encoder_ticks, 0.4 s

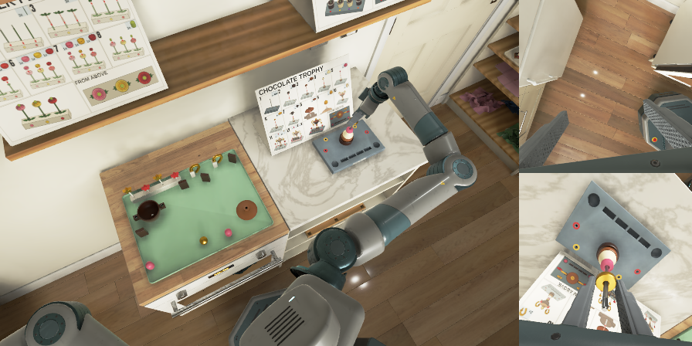R joints 94 121 -84 92 -85 87 -27, 215 -821 1043, 26 -1 -97, 4 100 0, 34. L joints 100 -6 90 91 80 91 95, 559 554 1072, 0 0 -100, 0 -100 0, 128. Torso joints 734. Base. Camera 119 8 2063, 25 -38 -89, -85 -52 -2
3119,3429,1096,3090,1082,3034,1738,34,3181,1974,3072,3084,2964,3082,3133,128,734,0,0,2048

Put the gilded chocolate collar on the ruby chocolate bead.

3150,3438,1013,3098,1065,2977,1732,27,3180,1974,3073,3084,2965,3082,3133,128,734,0,0,2048
